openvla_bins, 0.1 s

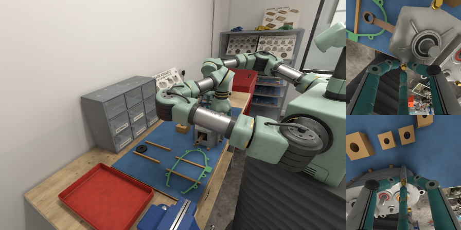R 206 -43 974, 5 88 47, 96 -18 22, 21, tips 0 -19 146, 16 9 146, -16 9 147. L 222 53 794, 6 88 47, -40 -41 82, 21, tips 0 18 147, 16 -9 147, -16 -9 147. Base. Camera 567, -6 -88 -47

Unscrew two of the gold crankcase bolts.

128 128 128 130 167 149 38 128 128 128 128 128 128 128 128 128 128 128 128 130 167 149 37 128 128 128 128 128 128 128 128 128 128 128 128
